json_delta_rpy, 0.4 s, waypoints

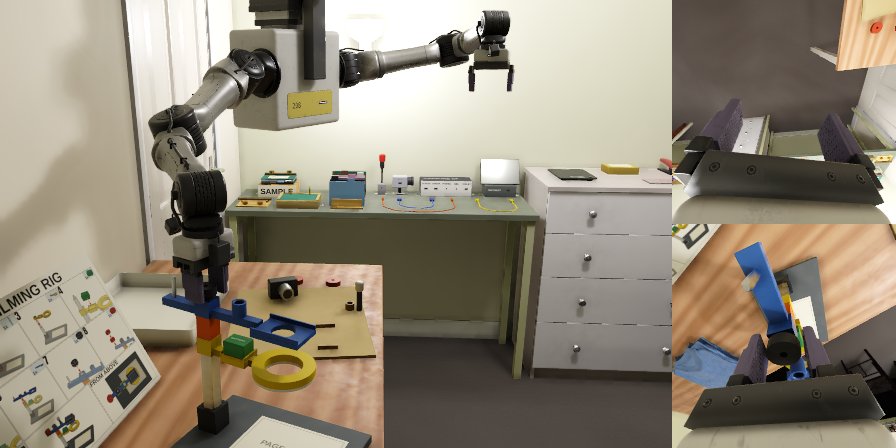R 446 -743 294, -2 0 -100, -3 100 0, 45. L 522 280 592, 4 -7 -100, -97 -25 -2, 94. Base. Camera 1199 -1383 691, -57 77 -28, 81 59 0

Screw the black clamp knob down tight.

{"right": {"position": {"x": 0.0, "y": 0.1, "z": 0.0}, "rotation": {"roll": 0.3, "pitch": -0.2, "yaw": 53.2}}}
